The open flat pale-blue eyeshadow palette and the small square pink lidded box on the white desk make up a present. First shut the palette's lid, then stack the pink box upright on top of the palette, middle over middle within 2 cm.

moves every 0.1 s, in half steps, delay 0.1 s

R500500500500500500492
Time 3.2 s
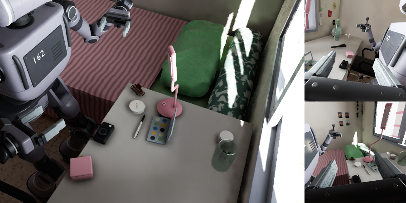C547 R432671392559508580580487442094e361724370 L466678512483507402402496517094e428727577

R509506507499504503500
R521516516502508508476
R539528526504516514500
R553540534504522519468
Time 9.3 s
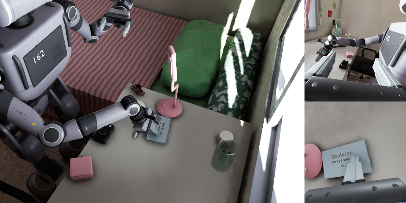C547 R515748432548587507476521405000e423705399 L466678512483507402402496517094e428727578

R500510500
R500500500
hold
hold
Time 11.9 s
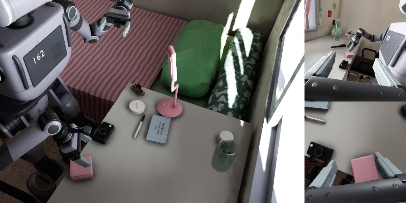C547 R447730393542590509517501402094e363693350 L466678512483507402402496517094e428727577

R469502479498494501500
R485502490
hold
hold
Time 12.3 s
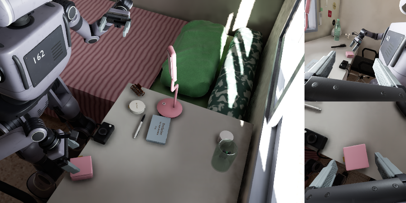C547 R441730389542590509521500402094e357689349 L466678512483507402402496517094e428727577

hold
R504514502
R508530505
R511542507
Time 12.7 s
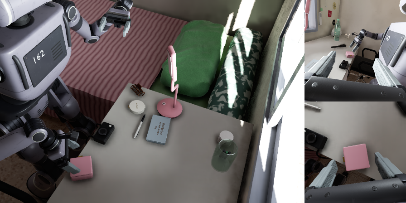C547 R442733390541591509521500402094e357691349 L466678512483507402402496517094e428727577

R513546506
R512544505
R511538503
R508532502
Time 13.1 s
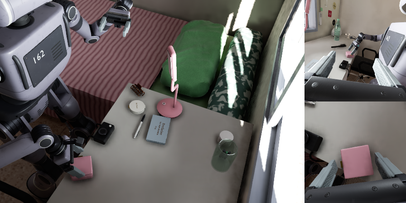C547 R445742391542591509521500402094e359695350 L466678512483507402402496517094e428727578

R505524501
R504514500
hold
hold
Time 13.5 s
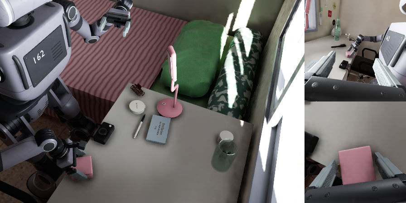C547 R446746391542591509521500402094e360698351 L466678512483507402402496517094e428727578

R498500501500500500460
R500500500500500500460
R500500500500500500460
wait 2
R500500500500500500460
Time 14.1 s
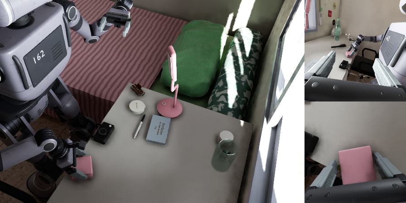C547 R446746391542590509521500402082e360698352 L466678512483507402402496517094e428727578

R500500500500500500490
R500500500500500500490
R500500500500500500490
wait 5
R503482501500502500500
R505462504500504500500
R512440509500508500500
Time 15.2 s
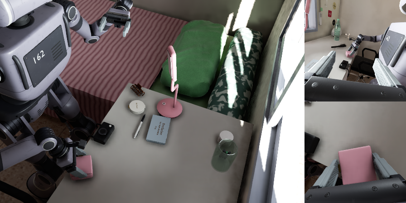C547 R446744391542591509520500402082e360698351 L466678512483507402402496517094e428727577

R523430515500510500500
R540442528500510500500
R558466540500512500500
R576488550500514500500
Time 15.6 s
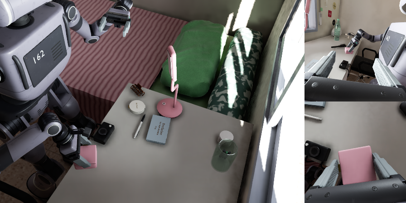C547 R453731396542590505513500401082e370699352 L466678512483507402402496517094e428727578

R586502559500514500500
R589506561500514500500
R588506559500514500500
R587508560500514500500
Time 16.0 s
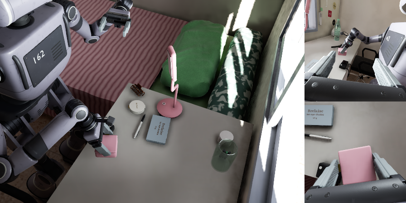C547 R474731409542591500501500400082e399706366 L466678512483507402402496517094e428727577

R587508560500514500500
R588508559499514498500
R588508559501514497500
R587508560501514497500
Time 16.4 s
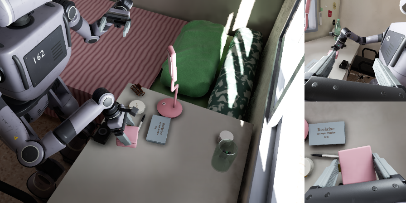C547 R493733423541591495490500401082e416704383 L466678512483507402402496517094e428727578

R586510559502514499500
R581514555502512499500
R573518550499508498500
R563522544499504498500e536464574
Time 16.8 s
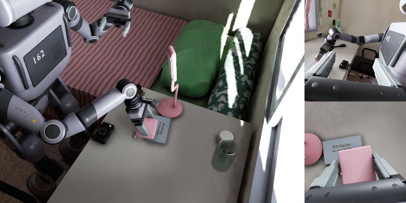C547 R511736435541591492481500402082e428698402 L466678512483507402402496517094e428727578

R557524538e531456565
R543520526e520464551
R528512516e512478537
R513506506
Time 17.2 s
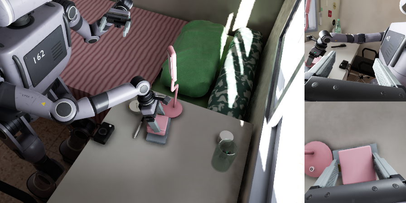C547 R520740441541591491480499402082e433691412 L466678512483507402402496517094e428727577

hold
hold
hold
hold
R500500500
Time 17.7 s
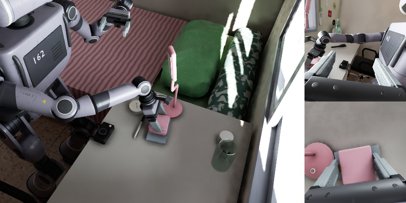C547 R521741441541591491480500402082e434690414 L466678512483507402402496517094e428728578

R500502500
R501508502
R500512500
R500510500
R500510500
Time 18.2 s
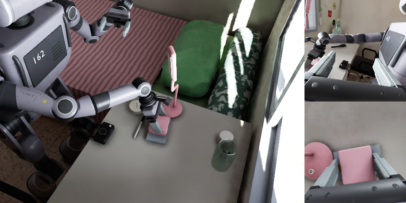C547 R521742441542590491481499402082e433691415 L466678512483507402402496517094e428728578

R500500500
hold
hold
hold
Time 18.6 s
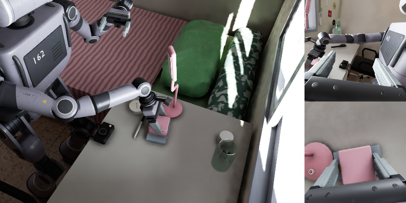C547 R521742441542591491481499402082e433690415 L466678512483507402402496517094e428728578

hold
hold
R500500500500500500512
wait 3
R496494500
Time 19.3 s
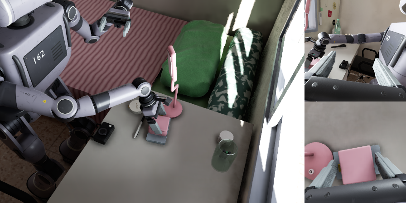C547 R521742441542591491481499402094e433690415 L466678512483507402402496517094e428728578

R485484502
R470470504
R453456507
R436452505
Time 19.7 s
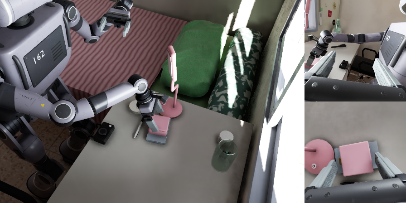C547 R515736442542590491481500402094e432692407 L466678512483507402402496517094e428728578

R422456497
R414460488
R415466485
R426476488
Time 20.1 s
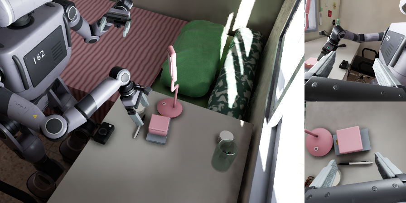C547 R499728441542590492481500402094e429694397 L466678512483507402402496517094e428728578

R448486491
R471492494
R487496498
hold
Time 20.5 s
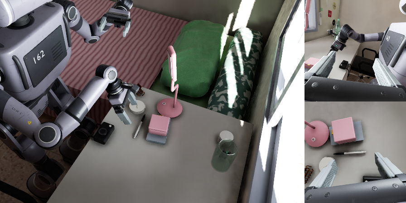C547 R489725440542591492480500402094e425695389 L466678512483507402402496517094e428728578

hold
hold
hold
hold
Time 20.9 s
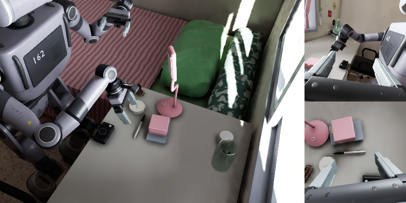C547 R489725440541591492480500402094e425695389 L466678512483507402402496517094e428728578

hold
hold
hold
hold
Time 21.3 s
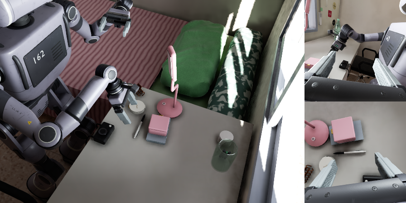C547 R489725440541591492480500402094e425695389 L466678512483507402402496517094e428728578

done
